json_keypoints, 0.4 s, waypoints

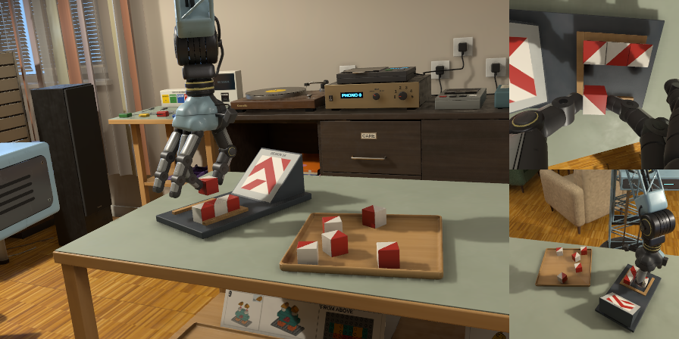R 731 -42 83, -3 2 -100, -86 50 3, 28, tips 0 -26 176, 30 101 174, 0 25 178, -30 103 173. Camera -309 -526 380, 91 33 -25, 32 -94 -9
{"arm": {"points": [733.8, -44.3, 203.2, 751.3, -54.3, 82.5, 709.9, -30.2, 84.0], "thumb": [0.0, -26.3, 175.7], "index": [30.3, 101.4, 173.5], "middle": [0.0, 24.9, 177.8], "ring": [-30.3, 102.7, 172.8]}}

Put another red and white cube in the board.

{"arm": {"points": [734.3, -44.2, 178.7, 745.6, -50.7, 58.3, 716.7, -33.9, 59.3], "thumb": [0.0, -22.8, 174.9], "index": [30.3, 101.5, 173.4], "middle": [0.0, 18.7, 176.1], "ring": [-30.3, 102.3, 173.0]}}
